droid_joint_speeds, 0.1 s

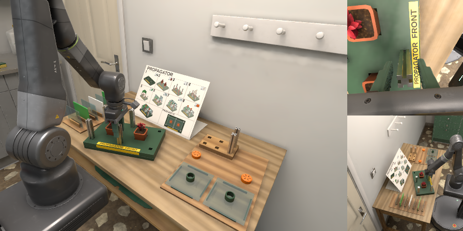R joints -19 23 121 0 36 85, 358 32 102, 0 0 -100, -91 -41 0, 42. Torso joints 488. Base. Camera -89 -568 600, 71 50 -50, 60 -80 4

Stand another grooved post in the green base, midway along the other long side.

[0.00, -0.02, -0.01, 0.00, 0.03, 0.00, 0.60, 0.001, 0.000, 0.000, 0.00]
